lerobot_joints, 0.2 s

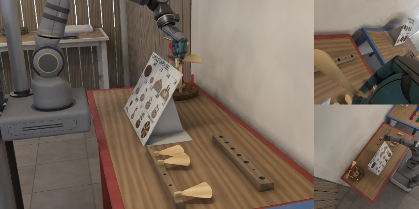R joints -1 10 2 99 -40 64 88, 491 -78 325, -1 0 -100, 36 -93 0, 1, tips 14 29 104, 14 48 104, 5 38 52. Torso joints 594. Base. Camera 134 -1245 594, 22 92 -34, 97 -24 -2
{"j1.pos": -1.1, "j2.pos": 10.3, "j3.pos": 1.8, "j4.pos": 99.4, "j5.pos": -39.9, "j6.pos": 64.1, "j7.pos": 87.9, "grip.pos": 1, "thumb_x.pos": 14.0, "thumb_y.pos": 29.1, "thumb_z.pos": 103.8, "index_x.pos": 13.6, "index_y.pos": 47.7, "index_z.pos": 104.3, "middle_x.pos": 5.3, "middle_y.pos": 37.5, "middle_z.pos": 52.3, "t1.pos": 593.9, "forward.pos": 0.0, "left.pos": 0.0, "turn_left.pos": 0.0}

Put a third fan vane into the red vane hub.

{"j1.pos": -1.2, "j2.pos": 10.4, "j3.pos": 1.8, "j4.pos": 99.4, "j5.pos": -40.0, "j6.pos": 64.1, "j7.pos": 88.0, "grip.pos": 0, "thumb_x.pos": 14.9, "thumb_y.pos": 34.6, "thumb_z.pos": 102.4, "index_x.pos": 13.9, "index_y.pos": 42.1, "index_z.pos": 102.4, "middle_x.pos": 5.3, "middle_y.pos": 37.5, "middle_z.pos": 52.2, "t1.pos": 593.9, "forward.pos": 8.3, "left.pos": 34.6, "turn_left.pos": 0.1}
